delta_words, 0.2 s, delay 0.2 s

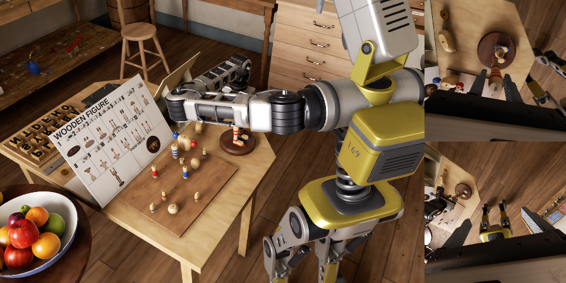R 393 437 1089, 0 100 0, 96 0 27, 110. L 95 813 1025, 1 100 0, 85 0 -53, 37. Base. Camera 983, 0 68 73, 100 0 0

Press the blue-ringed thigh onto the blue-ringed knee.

R right 0 L left 2 up 53 near 1 tipaway 0 B500500500
